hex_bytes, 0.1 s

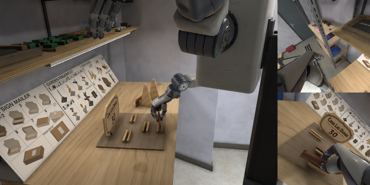R 83 527 966, 0 100 0, -99 0 14, 4, tips 14 36 125, 24 54 127, 7 56 125, -10 40 60, -21 39 54. L -96 33 582, -21 96 21, 37 -12 92, 96, tips 15 12 123, 21 -106 124, 4 -106 125, -13 -107 122, -28 -104 102. Base. Camera 1488, -2 36 93, 100 5 0

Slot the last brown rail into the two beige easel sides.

800800800800800800FFF80080080080080080080080080080180C7EF7FB80D7F2800800800800800800000800800800800800800800800800800800800800800800800800800
